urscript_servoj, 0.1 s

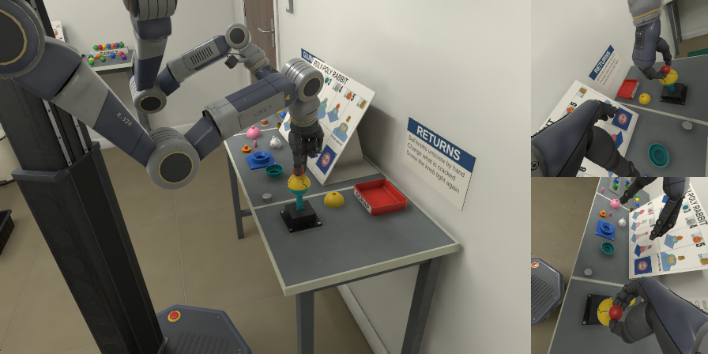R joints -42 40 1 63 13 -90 -48, 417 142 154, 0 -31 -95, -1 95 -31, 20, tips 15 29 124, 23 64 125, 6 62 125, -10 42 56, -22 42 51. L joints -46 -29 79 121 49 -80 -29, 334 343 207, 0 0 -100, -98 21 0, 96, tips 15 12 123, 21 -106 124, 4 -106 125, -13 -107 122, -28 -104 102. Torso joints 726. Base. Camera 525 -624 613, -21 82 -53, 98 20 -7
servoj([-0.7321, 0.6965, 0.0215, 1.0922, 0.2336, -1.5695, -0.8417]) # right
rq_move(203) # right
set_thumb([0.015, 0.029, 0.124]) # right
set_index([0.023, 0.064, 0.125]) # right
set_middle([0.006, 0.062, 0.125]) # right
set_ring([-0.010, 0.042, 0.056]) # right
set_little([-0.022, 0.042, 0.051]) # right
servoj([-0.8080, -0.5017, 1.3809, 2.1185, 0.8550, -1.3887, -0.5015]) # left
rq_move(0) # left
set_thumb([0.015, 0.012, 0.123]) # left
set_index([0.021, -0.106, 0.124]) # left
set_middle([0.004, -0.106, 0.125]) # left
set_ring([-0.013, -0.107, 0.122]) # left
set_little([-0.028, -0.104, 0.102]) # left
set_torso([0.726])
set_base([0.000, 0.000, 0.0000])

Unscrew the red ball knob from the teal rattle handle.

servoj([-0.7016, 0.7668, -0.0230, 0.9737, 0.3367, -1.6592, -1.3073]) # right
rq_move(244) # right
set_thumb([0.015, 0.042, 0.120]) # right
set_index([0.022, 0.057, 0.123]) # right
set_middle([0.006, 0.056, 0.122]) # right
set_ring([-0.010, 0.043, 0.056]) # right
set_little([-0.021, 0.041, 0.051]) # right
servoj([-0.8061, -0.5017, 1.3786, 2.1179, 0.8548, -1.3875, -0.5023]) # left
set_base([0.000, 0.000, -0.0001])
